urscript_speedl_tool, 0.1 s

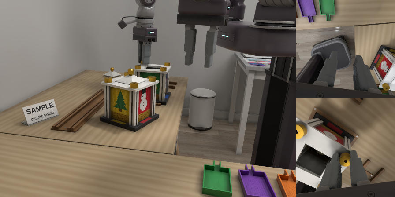R -10 180 999, 0 100 0, -54 0 84, 20. L 112 97 562, 0 100 0, -90 0 44, 32. Base. Camera 314, 1 32 95, 100 -3 0

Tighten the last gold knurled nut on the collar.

speedl(in_tool([0.000, 0.000, 0.000, 0.00, 0.00, 0.00]), a=5) # right
rq_move(218) # right
speedl(in_tool([0.000, 0.000, 0.000, 0.00, 0.00, 0.00]), a=5) # left
rq_move(169) # left
set_base([0.000, 0.000, 0.00])
